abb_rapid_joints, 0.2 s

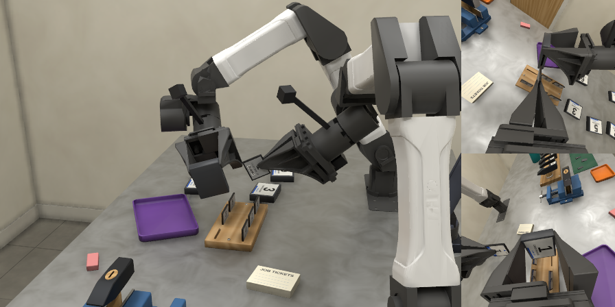R joints 15 27 93 59 27 107, 398 -31 154, -23 86 -46, 96 12 -25, 54. L joints 78 19 96 55 140 -90, 293 -40 160, 77 4 -63, 20 -96 19, 3. Camera 189 864 512, 17 -92 -34, -99 -17 -3
T_ROB_R: MoveAbsJ [15.3,27.1,93.0,59.2,27.4,107.4], vmax, fine, tool0;
T_ROB_R: g_MoveTo 54.5;
T_ROB_L: MoveAbsJ [78.2,18.8,95.8,54.7,140.1,-89.8], vmax, fine, tool0;
T_ROB_L: g_MoveTo 2.6;

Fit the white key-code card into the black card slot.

T_ROB_R: MoveAbsJ [15.3,27.1,93.0,59.1,27.4,107.4], vmax, fine, tool0;
T_ROB_R: g_MoveTo 44.3;
T_ROB_L: MoveAbsJ [78.2,18.7,96.3,53.1,140.1,-90.6], vmax, fine, tool0;
T_ROB_L: g_MoveTo 0.0;
